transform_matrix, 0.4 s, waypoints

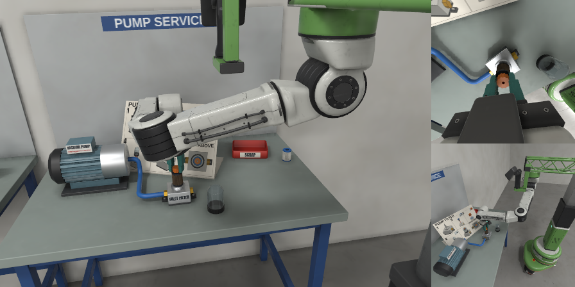R 711 321 979, 0 0 -100, -42 -91 0, 26. Base. Camera -266 331 1508, 90 -14 -42, -16 -99 -3
matrix: 0.908 -0.418 0.003 0.711 -0.418 -0.908 0.001 0.321 0.003 -0.002 -1.000 0.979; gripper: 0.026
base: 0.000 0.000 0.000

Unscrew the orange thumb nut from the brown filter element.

matrix: 0.907 0.421 0.002 0.711 0.421 -0.907 -0.005 0.321 0.000 0.005 -1.000 0.978; gripper: 0.000
